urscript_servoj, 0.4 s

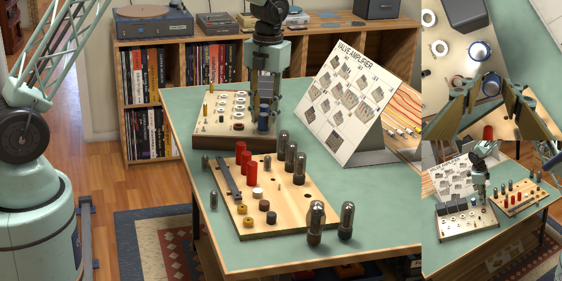R joints -17 33 105 0 42 -28, 733 217 108, 0 0 -100, 70 -71 0, 44. Torso joints 32. Camera 233 -1270 809, 19 87 -45, 98 -22 0
servoj([-0.2991, 0.5676, 1.8370, 0.0015, 0.7402, -0.4844])
rq_move(191)
set_torso([0.032])

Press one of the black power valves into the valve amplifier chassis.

servoj([-0.2919, 0.5219, 1.8052, 0.0016, 0.8179, -0.4915])
